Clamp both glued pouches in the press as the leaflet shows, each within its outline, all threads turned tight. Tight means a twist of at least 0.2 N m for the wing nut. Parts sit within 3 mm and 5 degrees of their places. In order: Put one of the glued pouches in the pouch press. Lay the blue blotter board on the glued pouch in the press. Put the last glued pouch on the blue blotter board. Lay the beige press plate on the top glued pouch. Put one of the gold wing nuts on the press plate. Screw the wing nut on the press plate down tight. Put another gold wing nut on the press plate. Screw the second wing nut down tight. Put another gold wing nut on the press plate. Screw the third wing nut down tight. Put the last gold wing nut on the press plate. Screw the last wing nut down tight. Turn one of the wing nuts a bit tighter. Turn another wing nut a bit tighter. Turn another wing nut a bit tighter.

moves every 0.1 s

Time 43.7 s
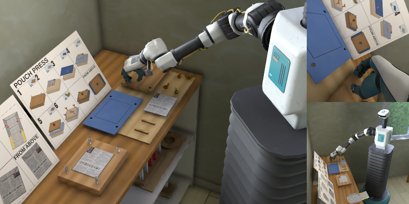C539 R475787641505595530401502511022t515529624i524565626m506566625r490540566l479539560e571708618

R508498499501485489500
R508497498501485489500
R508497497501485488500
R509497497501486488500
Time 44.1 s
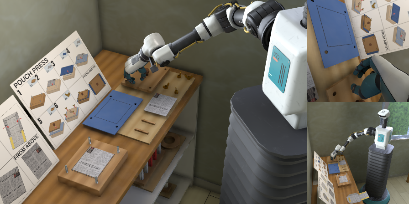C539 R478787640514593534402518489022t515529624i524565626m506566625r490540566l479539560e568702621

R511498497501487488500
R512499497502488488500
R511499497501490489500
R509499498500493492500
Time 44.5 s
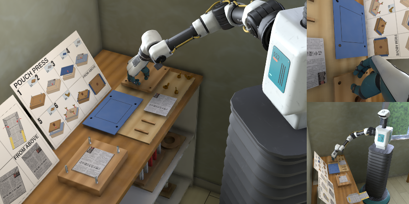C539 R483787640522590539409534474022t515529624i524565626m506566625r490540566l479539560e566700622

R505498499500496496500
hold
R501498499
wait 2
B505502504
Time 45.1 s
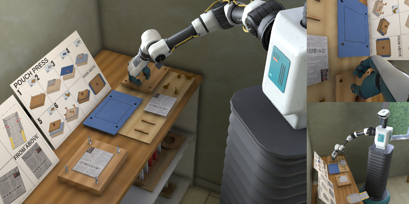C539 R484787640523589539411535472022t515529624i524565626m506566625r490540566l479539560e566699622

B513505510
R499498497 B523508517
B531512524
B539515530
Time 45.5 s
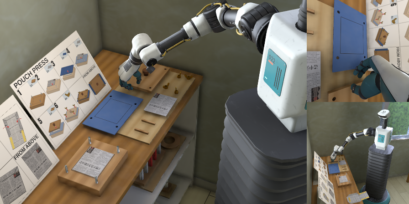C539 R471787629521589540412535468022t515528624i524565626m506566625r490540566l479539560e553700614

B544517534
B547518536
B548519537
B548519537
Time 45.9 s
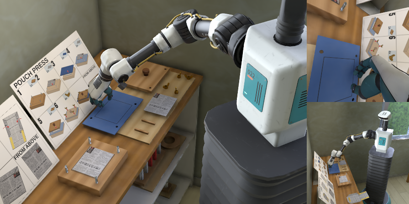C539 R442787601517589542416535459022t515529624i524565626m506566625r490540566l479539560e526699596

B545518535
B541516532
B535514527
B527510521
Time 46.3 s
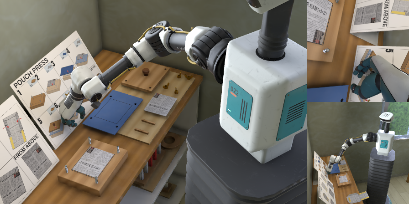C539 R419787573513589544420536452022t515529624i524565626m506566625r490540566l479539560e504699576

B518507514
B509503507
hold
hold
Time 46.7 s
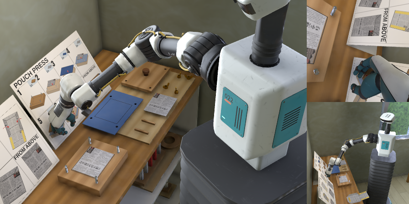C539 R414787565512589544421536449022t515529624i524565626m506566625r490540566l479539560e498699571

hold
hold
hold
hold
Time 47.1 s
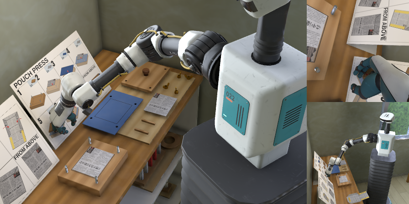C539 R414787566512589544421535449022t515529624i524565626m506566625r490540566l479539560e498699571

hold
hold
R506499501501498497500
R511500502502495494500
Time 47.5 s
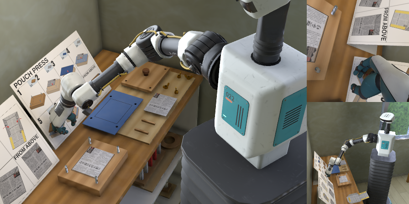C539 R415787566513589545422537449022t515529624i524565626m506566625r490540566l479539560e498699571

R515502503503492492500
R519503505503491490500
R522504507504491488500
R524504508504490487500
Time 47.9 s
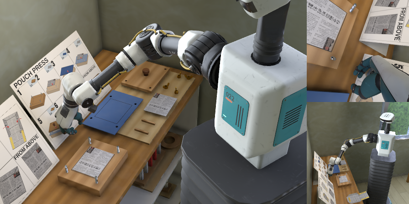C539 R422789569519584551435549442022t515529624i524565626m506566625r490540566l479539560e498698571

R526505507503490487500
R526504507502491487500
R525504507501491487500
R523503506501492488500
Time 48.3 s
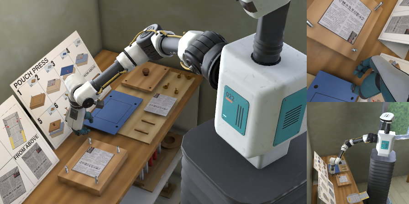C539 R433792573526578557454562436022t515529624i524565626m506566625r490540566l479539560e498698571

R519502505501493491500
R515500503501495493500
R509499501
hold
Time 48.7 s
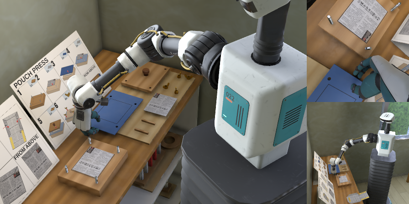C539 R439793575530574560466567434022t515529624i524565626m506566625r490540566l479539560e499699571

R500498499500500500500
hold
hold
R502505500499500500500
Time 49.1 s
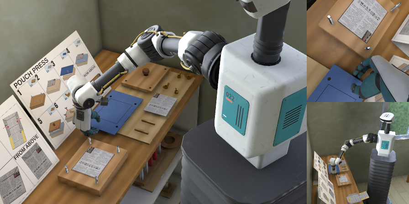C539 R439793575530574560466567434022t515529624i524565626m506566625r490540566l479539560e499699571

R503513500498499501500
R504513502498499501500
R504508505
R504502506
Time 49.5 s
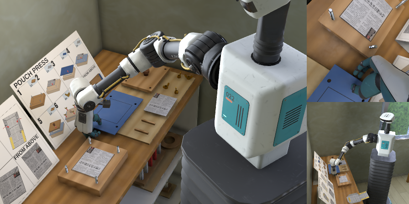C539 R440798576529576558466565432022t515529624i524565626m506566625r490540566l479539560e501704569

R503499505502500499500
R502498503505500497500
R501498499508500496500
R501498498511500495500m500501501
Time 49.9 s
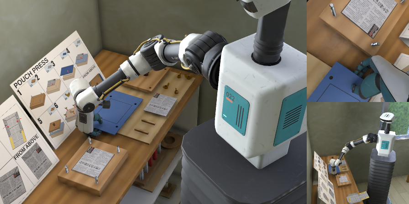C539 R441798578531572562468570436022t515528624i524565626m506565625r490540566l479539560e501708568

R501498498512500494500
R501498499511500494500
R501498499509500495500
R501498500508500496500m500502501
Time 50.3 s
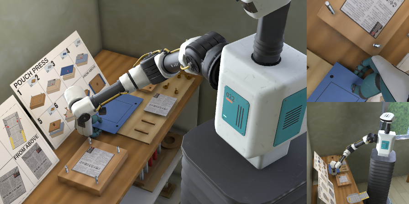C539 R441797578536560572474580447021t515529624i524565626m506564625r490540566l479539560e500717560

R502498500508500496500
Rm500503501
hold
R501499500m500503500
hold
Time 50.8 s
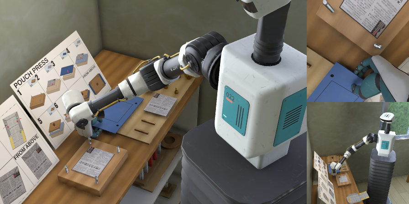C539 R441796578538553576476584452022t515529624i524565626m506564625r490540566l479539560e500720556

hold
Rt500505500i500494500m500497501
hold
Ri500494499m500495500
Rt500504500i500493499m500494499
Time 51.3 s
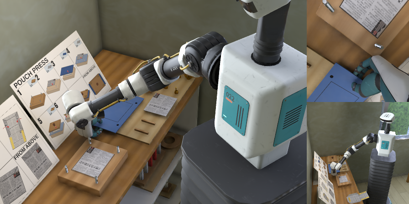C539 R441797579538553576476585452013t515533624i524560626m506561626r490540566l479539560e500720556

Rt500504500i500494500m500494500
Rt500504500i500495500m500495500
Rt500504500i500494500m500495500
Rt500501500i499498500m500499500
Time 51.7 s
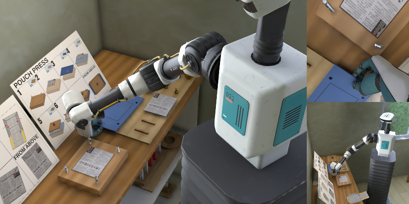C539 R441797579538553576476585452004t515536625i525555626m506555626r490540566l479539560e500720556

Rt501514495i498493497m500494497r500500498l500500498
Rt503527488i496487494m499489493r500500497l501500497
Rt505535481i496483491m498484490r500500497
Rt505533482i496483491r500500497l501501497
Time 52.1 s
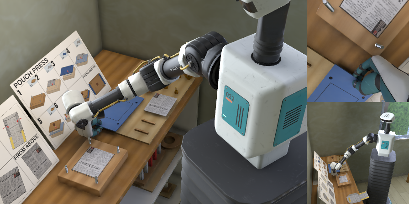C539 R441797579538553576476585453000t515539623i524553625m507554625r490540564l479539557e500721556

Rt504532483i495481491m498483490r500500497
Rr500500497l500500498
Rm497483490r500500497l500500498
hold
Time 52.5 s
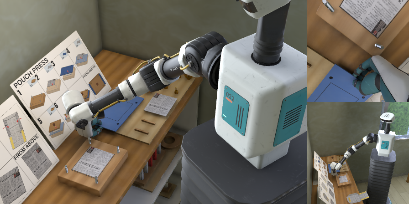C539 R441797579538553576476585453000t515540623i524553626m505554625r490540560l479540554e500721556

Rr500501497l500501498
hold
R501498499501500500500
R501496498504500498500r500501499l500501498
R500494498507500496500
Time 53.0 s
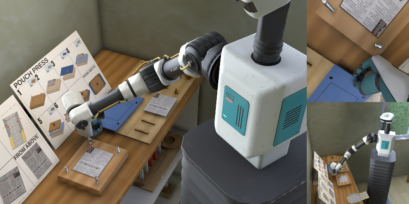C539 R441796579539550577477586455000t515540623i524553625m506554625r490541557l478541552e500722555

R500493498509500495500
R500492498510499494500r499501499
R500491498512499493500
R500490498514500493500
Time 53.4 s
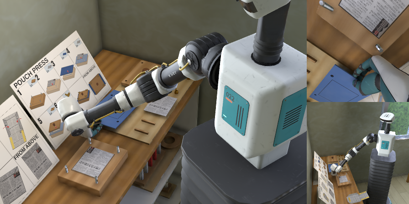C539 R441793579542536584484593468000t515539623i524552625m506553624r490542556l478542551e497727546

R500488498515500493500
R500486498515499493500t505533483i495483492m499485492r500501499
R500483498516499492500
R501480498517500491500
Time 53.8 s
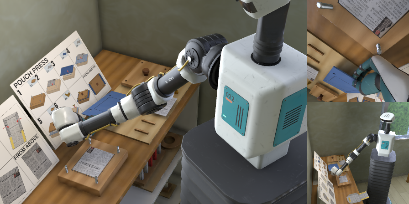C539 R441787579544513589494599489000t515538624i523551625m506551624r490543556l478542551e492730536

R501476498517500491500t506535481i496485492m499488493
R501473499516499492500
R501474499513499493500i496487494m499488494
R502478499510500495500
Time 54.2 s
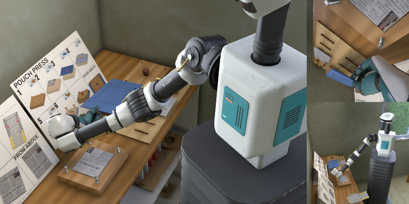C539 R441777579544489589505599510000t515537624i526548624m506551623r490543556l478542551e489731529

R502486499506500497500
R501493499503500499500
R501497499
Rt506537480i494489494
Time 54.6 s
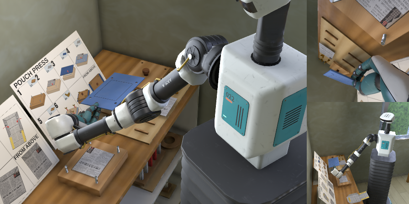C539 R441773578544483588508599515000t515537624i525548624m509551624r490543556l478542551e488731528

R502498502
R502493512500501499500
R502487525500502499500i499486493
R503481537499504499500
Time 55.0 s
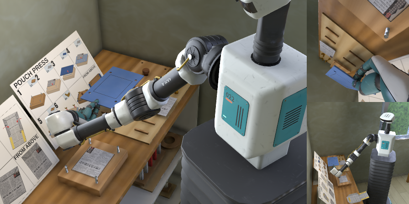C539 R441771583545483588509598515000t515537624i521550624m508551624r490543556l478542551e488729531

R504476545499504500500
R505471548499504500500i495488494
R506469547499504500500t505536481i495490495m496487492
R506467546499505501500t505537480i496488494
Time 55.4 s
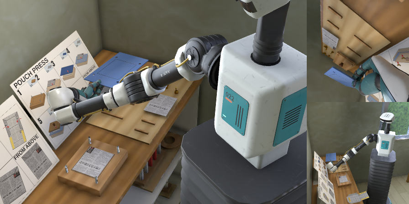C539 R442761603550484585510599513000t516538624i522551624m508551624r490543556l478542551e486721543

R507465544500504501500
R508462542501504501500
R510461540501504501500
R512459538502505501500
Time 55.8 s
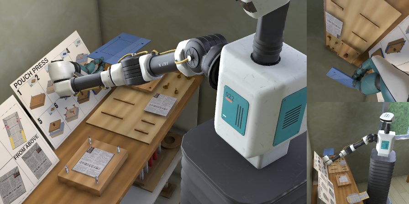C539 R445747622556485582509599512000t515538624i523550624m508551624r490543556l478542551e484711553

R515458535504505501500
R520461530506508502500
R526467524507511503500
R527483509506514505500
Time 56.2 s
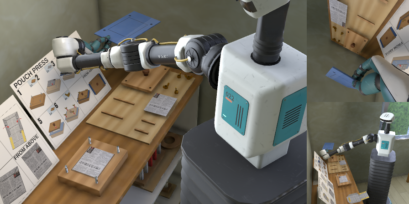C539 R452732636565481573508598518000t515538624i523550624m508551624r490543556l478542551e483702559

R525499496505516507500
R521512486503516509500
R517516480502516510500
R513518478500516511500
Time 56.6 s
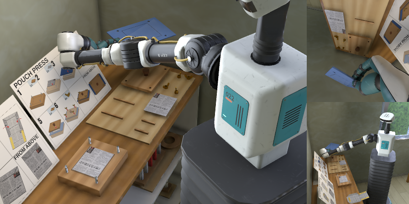C539 R460735633581486558502598521000t515538624i523550624m508552624r490543556l478542551e483701559

R510519476499516512500
R507519474498516511500i497488495m497487493
R505517472498516511500e501500501
R503516470497516511500e503500505
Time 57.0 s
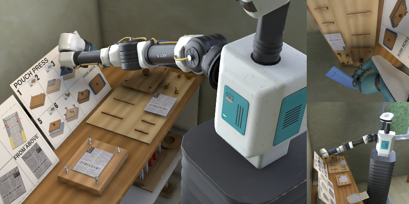C539 R463746622594504534489597519000t516538624i523551625m507552624r490543556l478542551e482701558

R501514470497516510500e503498504
R499513468496517509500e499499500
R497512467495517509500
R495511465494517508500
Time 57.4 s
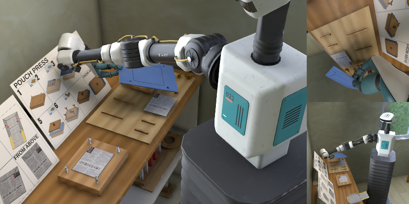C539 R461754610598518511480596517000t516538624i523551625m507552624r490543556l478542551e483700560

R493508464494517507500
R491506462494517507500
R490503461494517506500
R490501460493517505500
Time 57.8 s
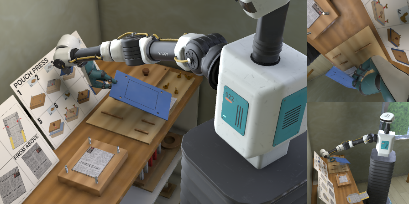C539 R456759594595528486474596514000t516538624i523551625m507552624r490543556l478542551e484698562

R488499458492518504500
R487496458491518503500
R486495457491517502500
R485492456491517500500
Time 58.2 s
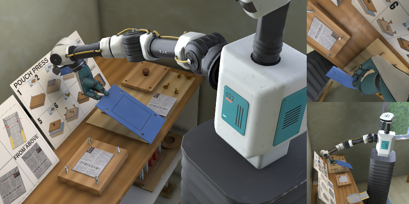C539 R450759576587528459473596508000t516538624i523551625m507552624r490543556l478542551e485696564

R485489454490517499500
R485487454489517499500
R485486454489517497500
R486484454489516495500i497488494m498488494
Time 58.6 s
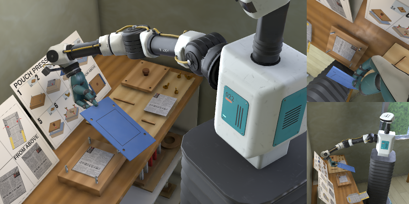C539 R442755557575518436477597500000t516538624i523551625m507552624r490543556l478542551e485694565

R486483454489515494500
R488482455490515493500
R489482455490515492500m496486493
R490483456490514491500
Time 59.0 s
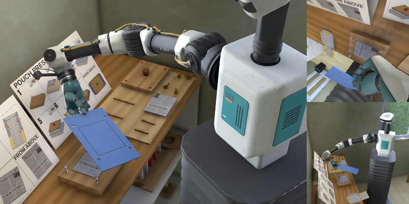C539 R436747537560500420486598490000t516538624i523551625m508552624r490543556l478542551e486692566

R492485459491512490500
R494488466493510491500
R497491475495507493500
R499494486497504496500
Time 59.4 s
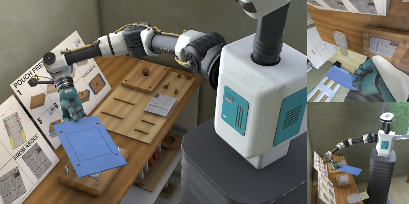C539 R432742523547485413497598481000t516538624i523551625m508552624r490543556l478542551e486692566

hold
hold
hold
Rt504537479i498488495 B499499499
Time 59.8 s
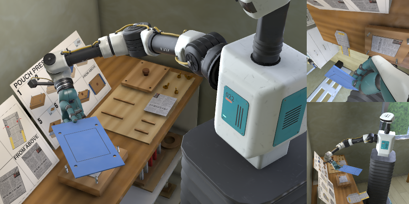C539 R432742522546483413498598480000t516538624i523551625m508552624r490543556l478542551e486692566

B498496497
R502498499499500500500i497489495m497486492 B495491493
Ri497491496 B492486489
Rm498487493 B489481486
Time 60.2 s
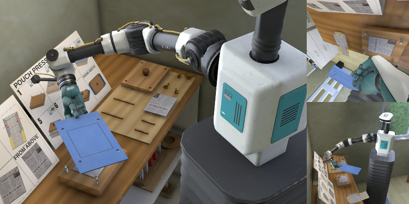C539 R433742529544483412497598480000t515538624i524552625m504551624r490543556l478542551e488693571

Ri497489495m501491496 B486477482
Rm501492497 B484474479
Rm500490495 B483471478
Ri497488495m499488494 B481468476
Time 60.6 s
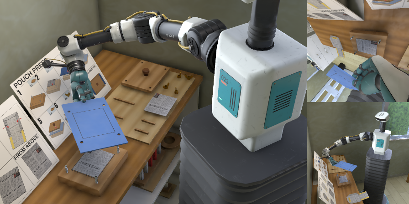C539 R437742551538483409496598480000t515539624i524552625m505552625r490543556l478542551e494693588

B480467474
B480467474
B479466474
B480467475
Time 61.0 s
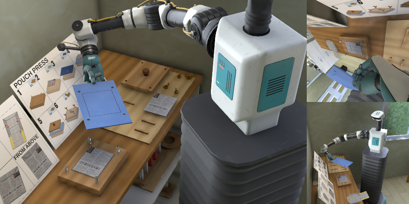C539 R443742577531483407494598480000t515539624i524552625m506552625r490543556l478542551e503693609

B481469475
B483472477
B484474479
B487478483
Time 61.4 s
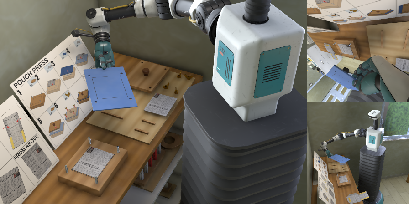C539 R450742598525483405493598480000t515539624i524552625m506552625r490543556l478542551e512692627

B489481486
B492486489
B494490493
B497496497
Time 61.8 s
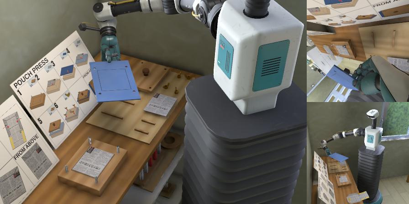C539 R454742608522483404492598481000t515539624i524552625m506552625r490543556l478542551e517692637

hold
hold
hold
hold
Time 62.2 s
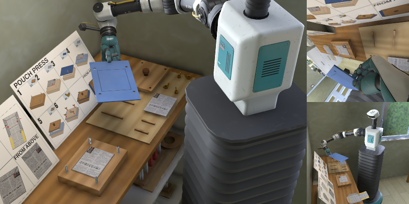C539 R454742607522483404492598481000t515539624i524552625m506552625r490543556l478542551e518692637

hold
hold
hold
hold
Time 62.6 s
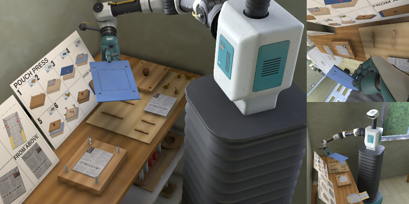C539 R454742607522483404492598481000t515539624i524552625m506552625r490543556l478542551e517693637

R498497489498503497500
R495497480495506494500
R493499470493508491500
R493501464493510489500
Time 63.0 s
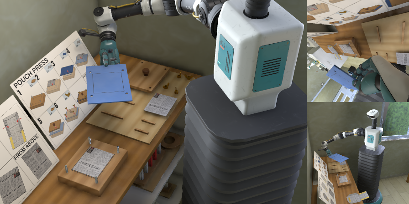C539 R451742598512474404500597474000t516539624i524552625m506552625r490543556l478542551e518694637

R494507459494511487500
R496514457495512487500t503536480m499489495
R500522457497512488500
R504529458500513489500
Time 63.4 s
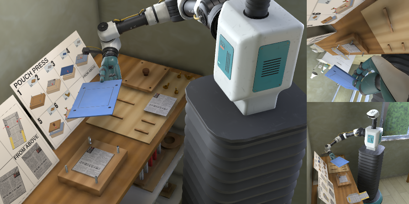C539 R449749581490469406512594468000t515539624i524552625m505552625r490543556l478542551e522699636

R507534460503512493500
R509537462505512497500
R511538462506513501500
R511535464507514504500m500490495
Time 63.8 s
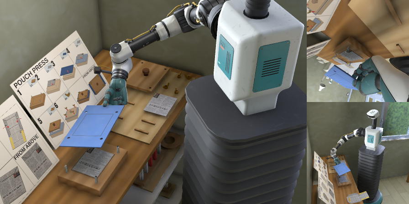C539 R452766565472475407509596472000t515539624i524552625m505552625r490543556l478542551e531709633

R509527467507514508500
R506520473506513510500
R504522480505510508500
R503526487503506506500
